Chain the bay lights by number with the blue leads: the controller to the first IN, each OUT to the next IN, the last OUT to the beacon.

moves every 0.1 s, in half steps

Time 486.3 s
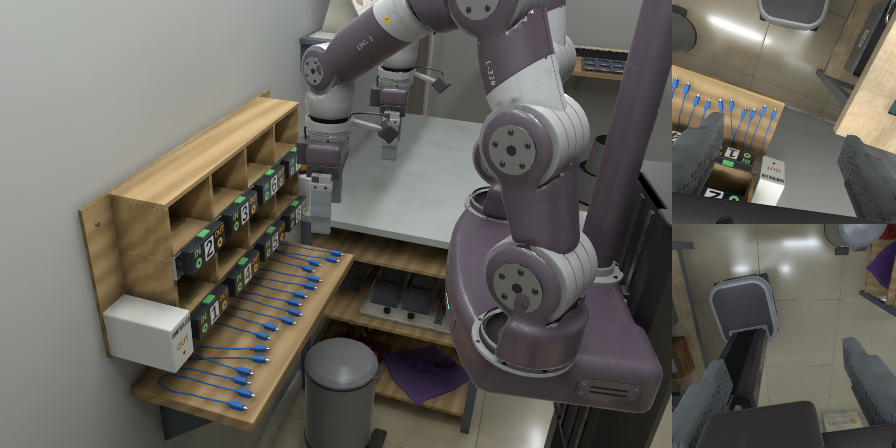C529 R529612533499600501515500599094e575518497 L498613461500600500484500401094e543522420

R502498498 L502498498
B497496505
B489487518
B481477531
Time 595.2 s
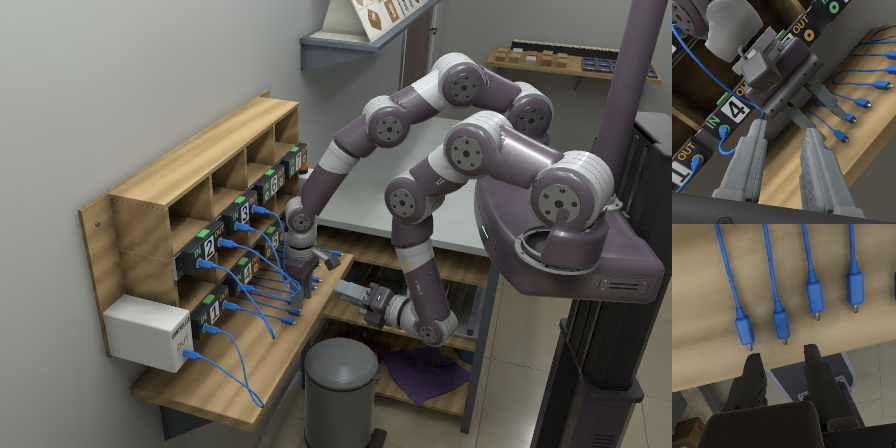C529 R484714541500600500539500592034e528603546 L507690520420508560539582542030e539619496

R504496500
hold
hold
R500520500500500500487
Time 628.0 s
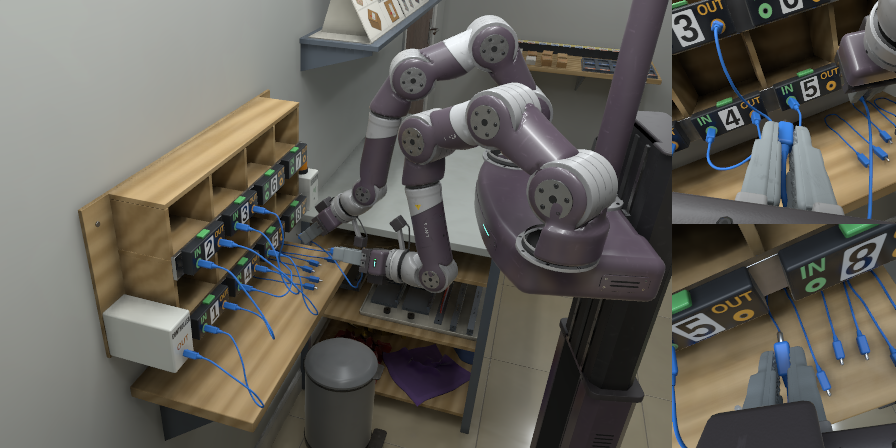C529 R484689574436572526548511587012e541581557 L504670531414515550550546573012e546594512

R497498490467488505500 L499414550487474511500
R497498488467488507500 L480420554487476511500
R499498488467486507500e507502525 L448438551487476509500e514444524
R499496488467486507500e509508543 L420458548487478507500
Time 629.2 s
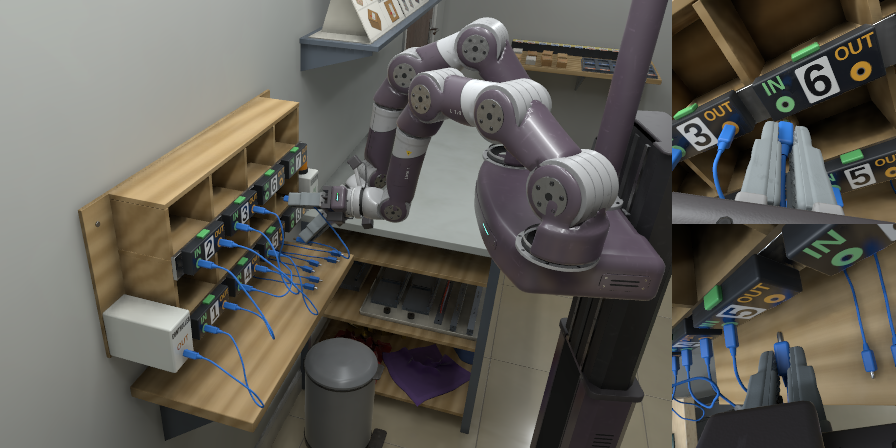C529 R483688570429563468524564573012e543586580 L478652551403511523525562575012e548580518

hold
R500498498500500500500
hold
R502498498
hold
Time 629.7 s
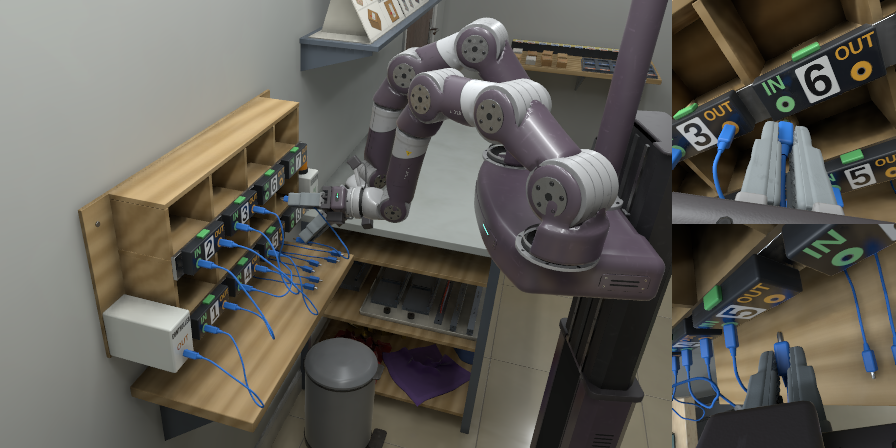C529 R483688570429563468524564573012e543586580 L478652551403511523525561575012e548580518

L502498496
hold
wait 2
R490498503 L490498503
R477498508 L477496508
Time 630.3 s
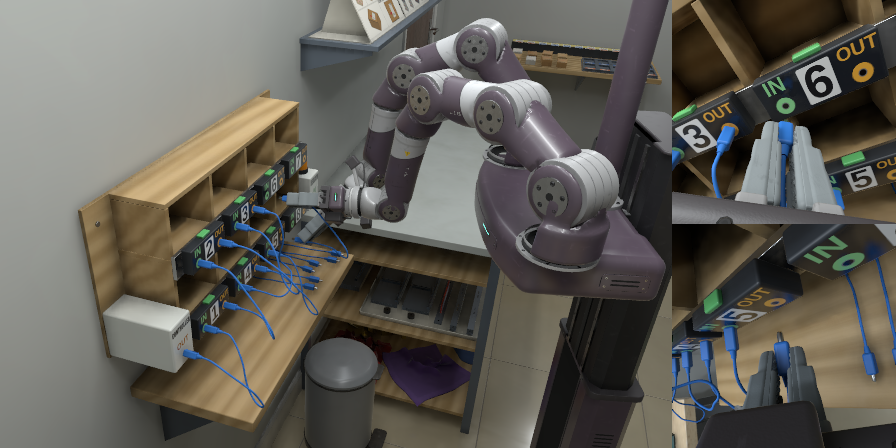C529 R482688571429563468524564573012e542586580 L476652551403511523525561575012e548581518

R471498509 L469498509
R471500507 L469498507
R475498505 L475498505
R481498504 L483496504
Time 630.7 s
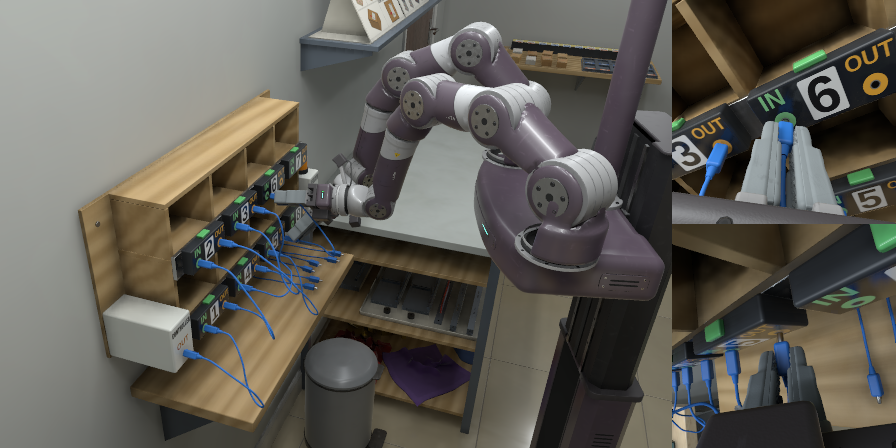C529 R476688572429563468524564572012e540588580 L469652553403511523525562575012e545583517

R483496506 L486498502
R477498508 L479498506
R471498509 L473498507
R467498511 L471498509
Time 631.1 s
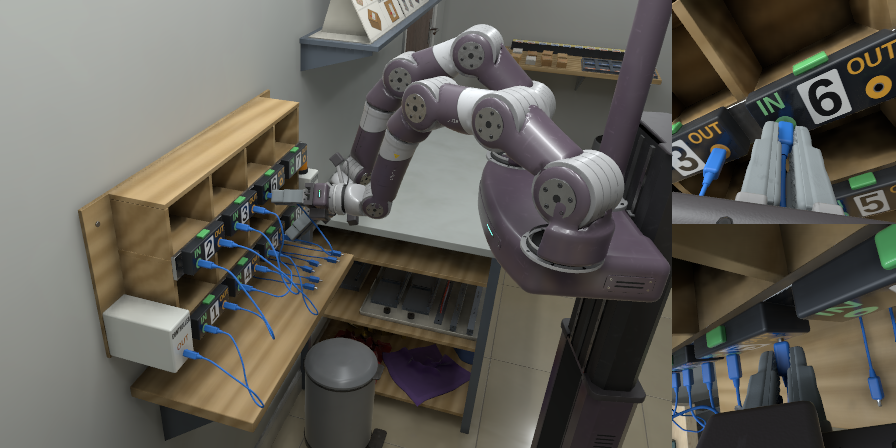C529 R474688573430564467524564573012e539589581 L468652554403512523525562574012e544584517

L473498507
R475498507
hold
hold
R471500509 L473496507
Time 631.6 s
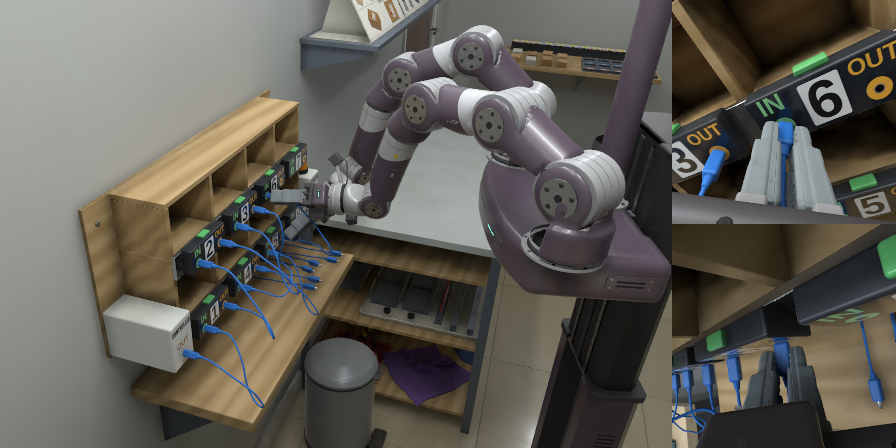C529 R474688573431564467524564573012e538589581 L468652554403512523525562574012e543585517

R467500511 L471498509
R465500510 L467498511
R467500511 L469496509
R481500504 L486496502
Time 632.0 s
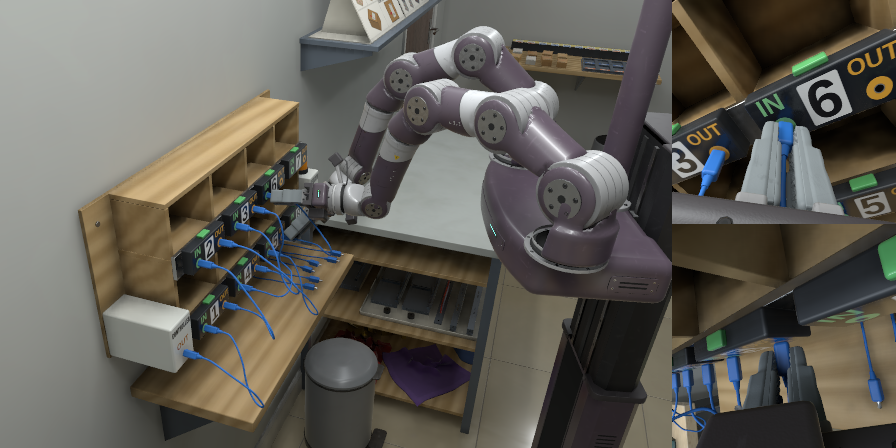C529 R474688573431564466524564573012e538590581 L468652554403512523525562574012e543585517

R498498500 L502496498
R502498498 L506496497
hold
R500498498
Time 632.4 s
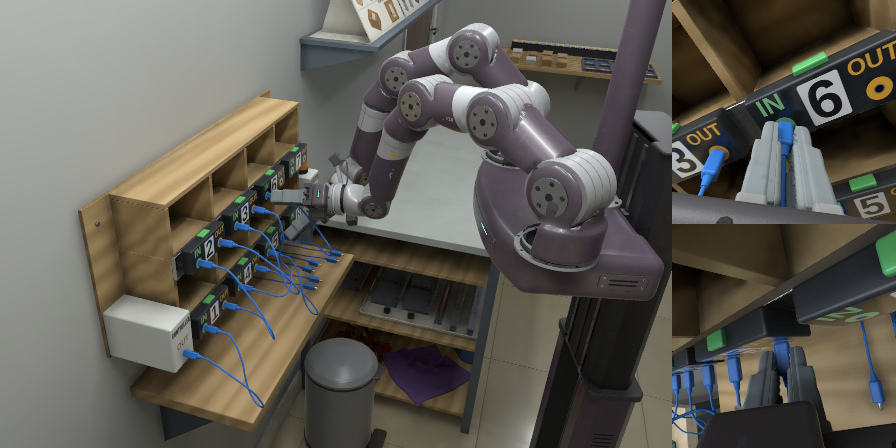C529 R474688573429563467524565573012e539588581 L468652554403511523525562575012e544583517

hold
R500498498500502502514 L504496496500500502518
hold
hold
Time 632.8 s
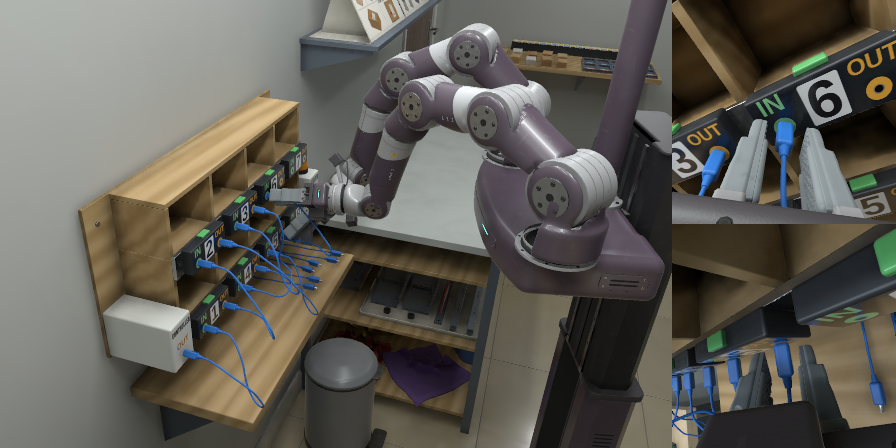C529 R474688573429562468524565572026e539588581 L468652554403511523525562575030e544583517

hold
R504496498 L504498496
R510492501502500500500 L517496494
R518486504 L537494490
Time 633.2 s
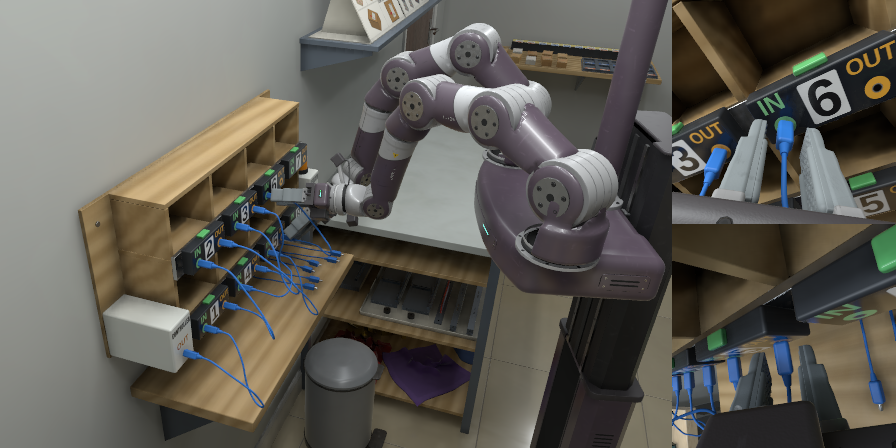C529 R475688573429562468524564573026e540588581 L469652553403511523525562575030e545583517

R533474508502502500500 L568488483498506502500
R547466511504502500500 L597484480493514505500
R554468506504502502500 L611484476485526510500
R549478497 L615488474478536514500
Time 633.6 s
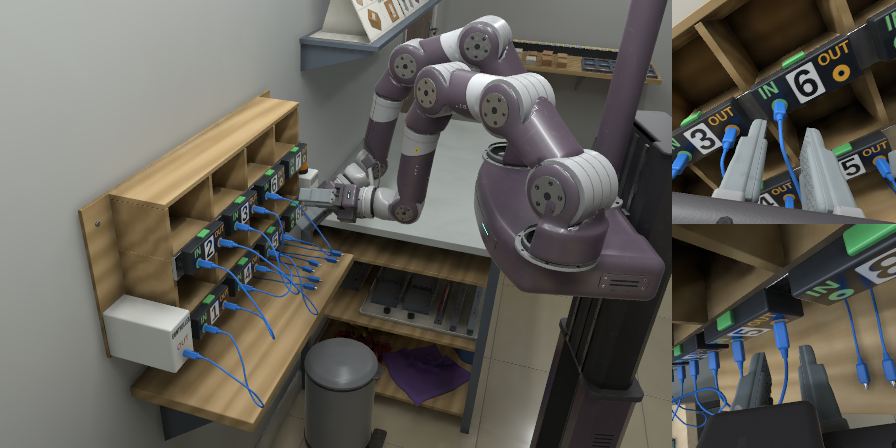C529 R483682576428562471525563574026e545581582 L488649550406509533530567568030e552577518

R533490493 L611494474476542516500
R517496494 L601498475476542516500
L576500482482532514500
L552498487489522509500
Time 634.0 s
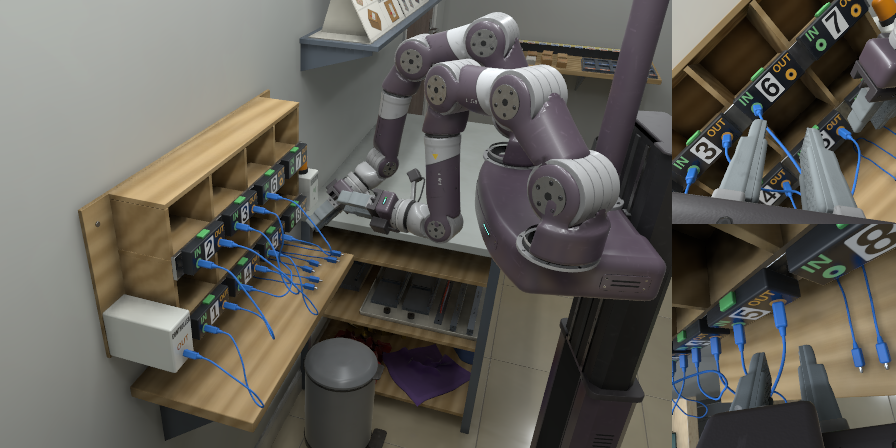C529 R488681575428562471524563574026e547579583 L508649545417508556539580546030e555576516

L529500493493512505500
R504498498 Le495502510
hold
hold
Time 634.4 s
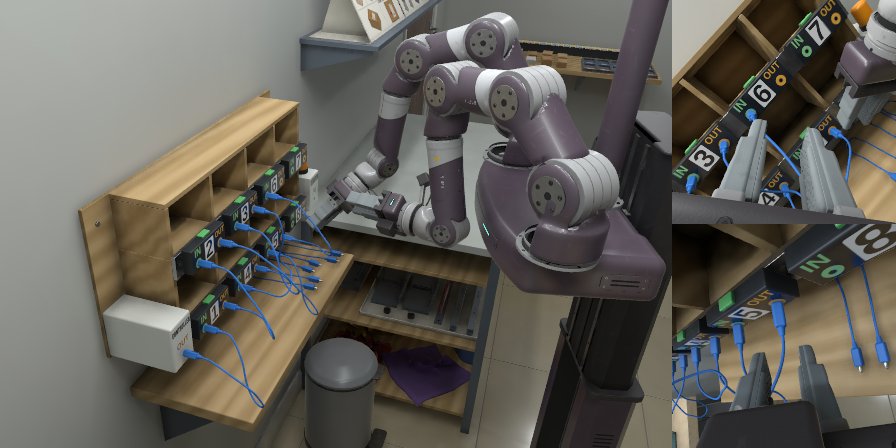C529 R488681575428562471524563574026e547579583 L512649545420508560539582542030e554576516

hold
hold
R502498496
R503498494
hold
